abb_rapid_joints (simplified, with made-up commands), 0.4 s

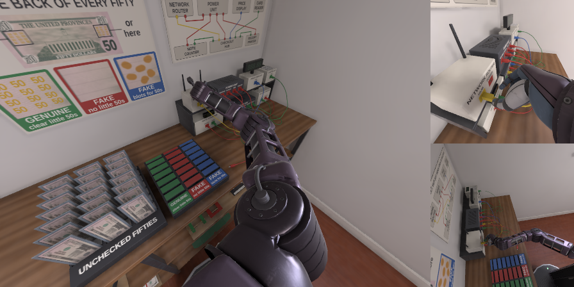R joints 53 62 -38 73 22 -79 122, 567 -570 244, 64 -15 -75, -27 -96 -4, 13, tips 12 21 105, 13 58 105, 5 36 61, -8 34 53, -18 33 47. Torso joints 699. Base. Head -52 45. Camera 101 -68 622, 43 -56 -71, -79 -61 0
MoveAbsJ [53.2,61.7,-38.1,73.2,22.3,-79.0,121.7], v10, fine, tool0;
g_MoveTo 13.3;
Set_thumb [12.3,21.2,104.7];
Set_index [12.8,58.0,105.4];
Set_middle [5.1,36.2,60.8];
Set_ring [-8.1,34.0,53.3];
Set_little [-18.3,33.3,47.1];
Set_torso [698.7];
Set_base [0.0,0.0,0.0];
Set_head [-52.0,44.9];

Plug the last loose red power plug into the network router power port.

MoveAbsJ [35.0,75.1,-32.9,91.5,23.3,-67.7,148.2], v200, fine, tool0;
Set_thumb [12.5,21.3,104.8];
Set_index [12.8,57.3,105.3];
Set_middle [4.7,36.3,62.4];
Set_ring [-8.1,34.0,55.3];
Set_little [-17.8,33.1,48.5];
Set_torso [700.4];
Set_base [0.1,0.0,0.0];
Set_head [-51.9,44.9];
